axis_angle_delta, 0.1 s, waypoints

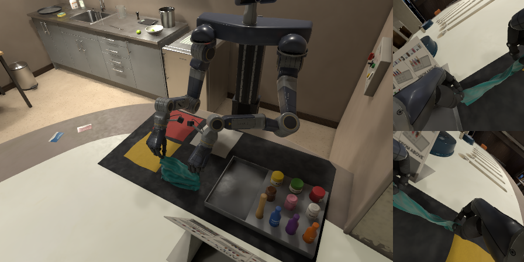R 550 -244 137, 3 13 -99, 99 -13 2, 0, tips 17 39 124, 19 53 124, 7 45 63, -11 43 56, -22 42 51. L 576 -70 138, 0 -12 -99, -99 16 -2, 0, tips 17 -41 123, 18 -54 124, 6 -45 63, -10 -43 56, -22 -42 51. Base. Camera 1193 233 989, -67 -31 -67, -38 92 -4

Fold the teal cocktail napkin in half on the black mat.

right position: -0.7 0.1 -0.7; rotation: -0.84 0.43 0.33 0.2; thumb: 0.0 1.5 -0.6; index: 0.1 -1.4 -0.6; middle: 0.0 0.0 0.1; ring: 0.0 0.0 0.0; little: 0.0 0.0 0.0
left position: -0.8 0.1 -0.7; rotation: 0.91 -0.25 -0.32 0.3; thumb: 0.1 -1.5 -0.6; index: 0.1 1.4 -0.6; middle: 0.0 0.0 0.0; ring: 0.0 0.0 0.0; little: 0.0 0.0 0.0
base: 0.0 0.0 0.0
